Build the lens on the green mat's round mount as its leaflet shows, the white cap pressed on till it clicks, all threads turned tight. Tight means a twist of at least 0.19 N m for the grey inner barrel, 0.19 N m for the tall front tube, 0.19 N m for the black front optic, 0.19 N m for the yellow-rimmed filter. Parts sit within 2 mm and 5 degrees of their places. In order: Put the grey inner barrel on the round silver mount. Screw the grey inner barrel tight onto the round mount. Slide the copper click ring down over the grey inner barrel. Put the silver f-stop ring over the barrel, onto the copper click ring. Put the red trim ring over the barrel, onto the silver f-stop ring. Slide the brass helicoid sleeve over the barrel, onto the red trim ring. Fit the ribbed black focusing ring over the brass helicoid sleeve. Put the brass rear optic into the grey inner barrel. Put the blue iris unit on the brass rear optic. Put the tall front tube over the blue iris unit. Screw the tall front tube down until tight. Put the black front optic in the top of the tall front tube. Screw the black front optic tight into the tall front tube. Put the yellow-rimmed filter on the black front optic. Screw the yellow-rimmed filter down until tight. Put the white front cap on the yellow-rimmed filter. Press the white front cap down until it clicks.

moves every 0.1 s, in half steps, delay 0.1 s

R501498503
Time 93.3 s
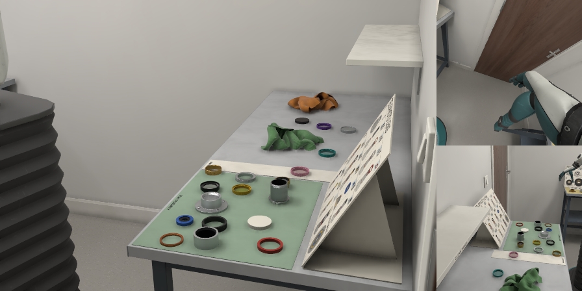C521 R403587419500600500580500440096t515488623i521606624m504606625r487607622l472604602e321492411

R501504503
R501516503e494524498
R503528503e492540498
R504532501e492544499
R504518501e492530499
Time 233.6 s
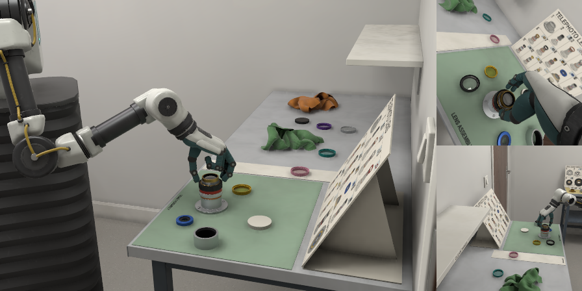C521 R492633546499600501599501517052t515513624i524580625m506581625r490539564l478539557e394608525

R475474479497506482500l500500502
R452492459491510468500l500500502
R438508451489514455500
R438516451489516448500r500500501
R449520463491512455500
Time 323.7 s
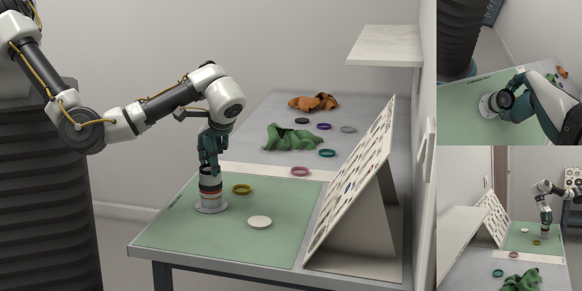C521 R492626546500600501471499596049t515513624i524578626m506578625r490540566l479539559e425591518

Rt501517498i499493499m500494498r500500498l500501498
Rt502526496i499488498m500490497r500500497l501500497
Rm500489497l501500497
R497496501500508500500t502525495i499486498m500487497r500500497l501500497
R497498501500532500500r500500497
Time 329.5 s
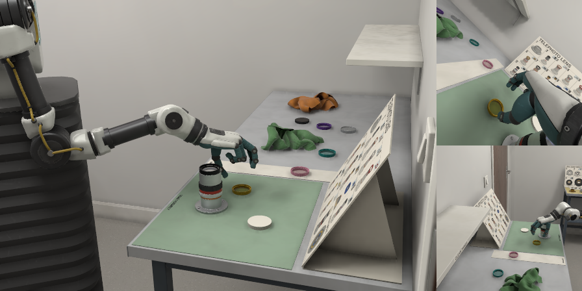C521 R510636567534594504594466506062t516508624i524586625m507585626r490540566l479539560e393612554

R505508504499500510500i499499500
R511522504497500522500
R516530503495500534500
R512532502495500541500
R508532502495500536500
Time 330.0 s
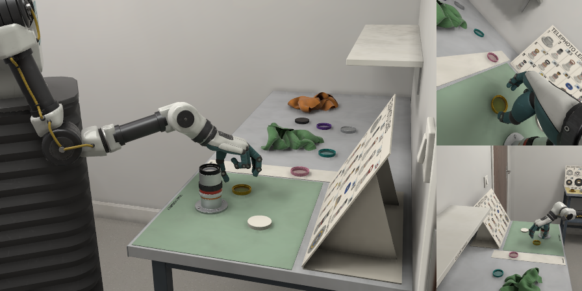C521 R512642567516599502598484507062t516508624i523585625m507585626r490540566l479539560e400610555

R504534501496500526500
R499532502498500514500
R497522501
R497510501
R497502501500500500500
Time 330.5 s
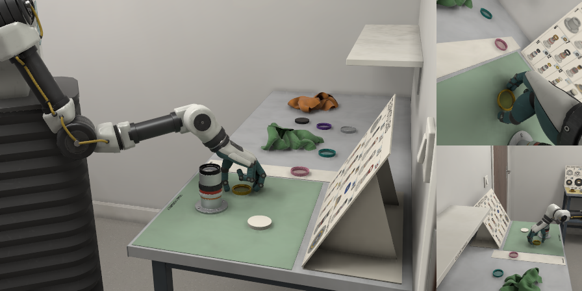C521 R512650567500600500600500507062t516508624i523585625m507585626r490540566l479539560e409607557

R497500501
hold
Rt499505500i500494500m500495500
hold
Rt500505500m500495500
Rt500504500i500495500m500495500
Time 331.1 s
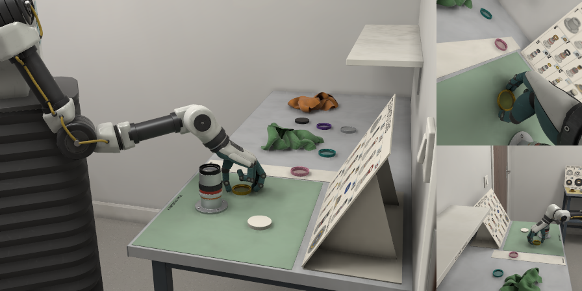C521 R512650567500600500600500507054t515512624i523580625m507583625r490540566l479539560e409607557

Rt500504500i500495500m500495500
Rt500504500m500495500
Rt500499500i500501500m500495500
Rm500494500
hold
Rm500494500
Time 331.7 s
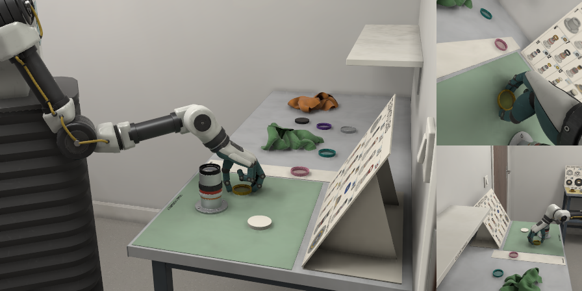C521 R512650567500600500600500507050t515513625i523578625m507578626r490540566l479539560e409607557

Rm500494500
Rt500501500m500499499
Rt500506500i500498500m499498499r500500499l500500499
Rt501509499i500497500m499497499r500500497l500500497
R497496501i500497500
R497484501500498500500i500497500m500495499r500500497
R497466501500492500500t500506500i500496500m500494499r500500497l501501498
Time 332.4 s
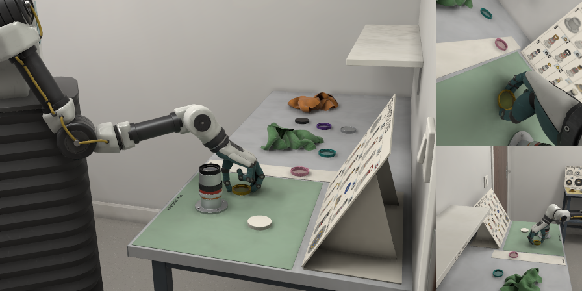C521 R512650567500600500600500507047t515515624i523577625m506577625r490540564l479539557e409607557

R498444499500476500500l501501498
R495430496500458500500r500500497l500501498
R490430491500446500500t499508499r500500497l500500498
R487434489500438500500
R483440486502436501500r500501498l500501498
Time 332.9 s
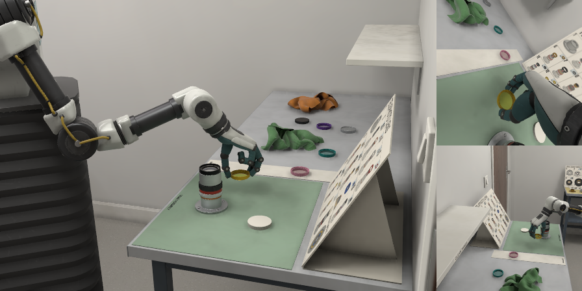C521 R511637566500600500594500533047t515514625i524575626m506576625r490540560l479541554e412606550

R482444484502434501500
R479448481500434500500
R476452478500434500500r499501499
R473458474502436501500
R471460472502436501500
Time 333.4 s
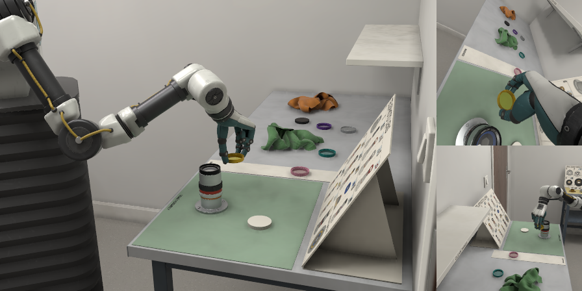C521 R507624561500600499560500580047t515514624i524575626m506576625r490541558l478542552e419600532

R466464468501436503500
R463470465501434503500
R458478459500436500500
R457488457500442500500
R460504462499452502500
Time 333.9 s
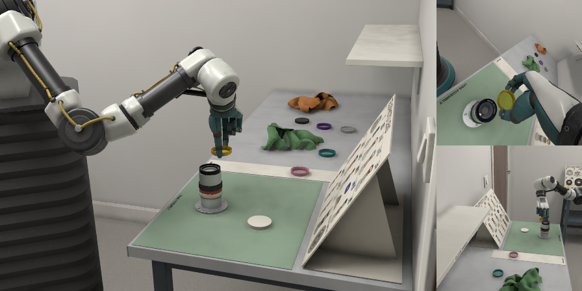C521 R498616552501600500505500600047t514514624i524575626m506576625r490542557l478542552e425591518

R469518471501464503500
R482522484501478503500
R491516495500490500500
R497506501
hold
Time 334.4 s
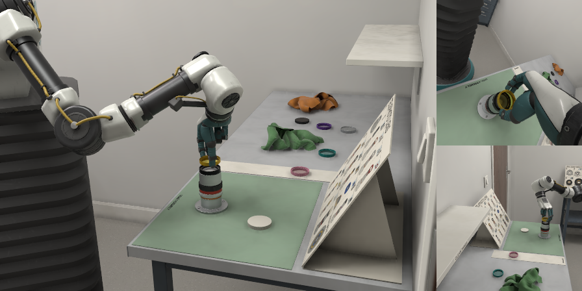C521 R492620546500600501476499597047t514514624i524575626m506576625r490542557l478542552e425590515

hold
hold
R497500503497500501500
R497504503497500503500
R497506503497500503500
R497504501
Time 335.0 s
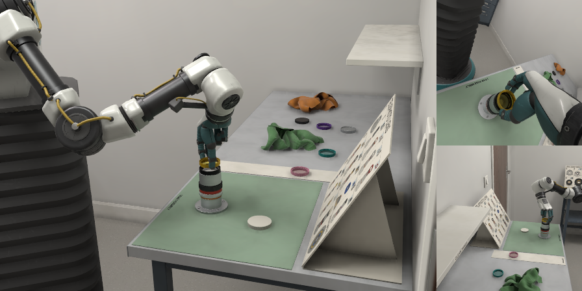C521 R492621546499600499476500597047t514514624i524575626m506576625r490542557l478542552e425590516

R497502501
R497502501
R497502501
R497502501
hold
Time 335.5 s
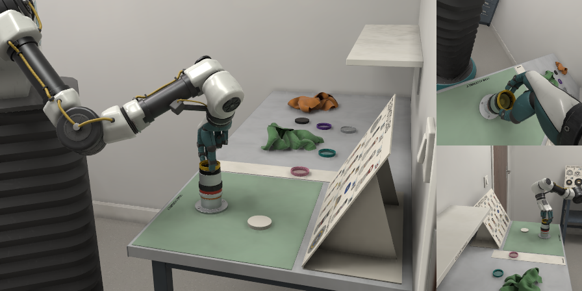C521 R492623546498600498476501597047t515514624i524575626m506576625r490542557l478542552e425591517

hold
R499498502500518500500t501510499i499497499m501495499r500501500
R499498502500540500500t501511499i499496499r500501499l500500499
R499498502500562500500
R499498504500580500500
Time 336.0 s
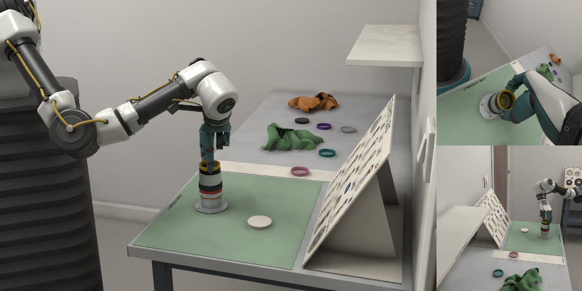C521 R492623546498600499495501600046t515514624i523575625m507576625r490542557l478542552e422591514

R499498504499596497500
R499498502499604497500
R501498503501604498500
R501498503500604500500
R501498503500604500500
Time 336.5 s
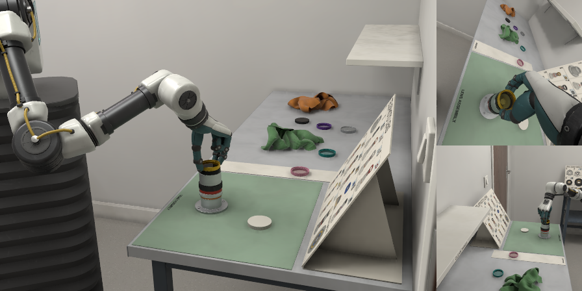C521 R492623546498600501574501567046t514515624i523575625m507577625r490543556l478542551e405595505

R503498503498604499500
R501498503498606499500
R502498501498604499500
R502498501497606501500
R502498501499610502500
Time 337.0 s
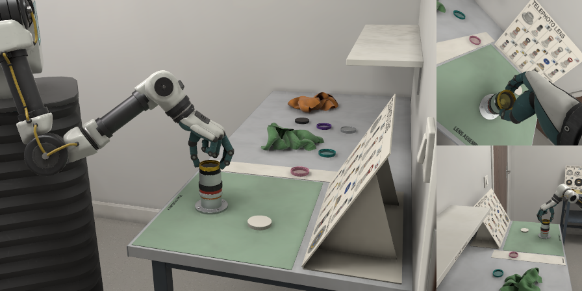C521 R493623546500600503598501480046t514514624i523575625m507576625r490543556l478542551e398609533

R500498500499614502500
R500498500497614501500
R500496500497608503500t503511499m499494499r500501499
R499496502499592502500
R499496502499570502500
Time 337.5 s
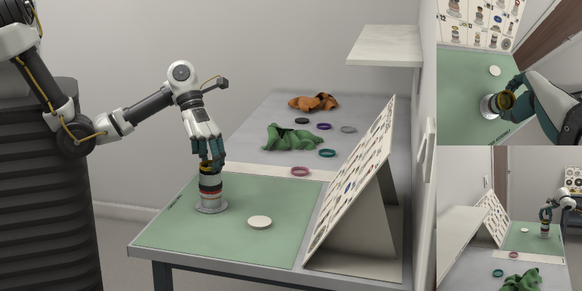C521 R493623545502600502537501407046t515514624i523575625m507576625r490543556l478542551e408607560

R497496501499538502500
hold
hold
Rt501509499m500495499
R499496504499498502500t500504500i500499500m500498500
R497496503499494502500t500499500i500501500m500501500
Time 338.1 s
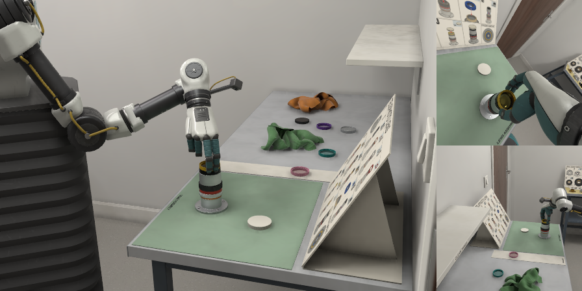C521 R493623545502600501514501401046t515514625i523575625m506576626r490543556l478542551e414604563

R497498503499486502500t500497500i500503500m500503500
R497498503497462501500t500495500i500505500m500505500
R495498503497438501500t500495500i500507500m500507500r500498504l501498502
R495496503500416500500t500498500i500505500m500505500r500499503l501498503
R496496501500402500500r500498507l501498505
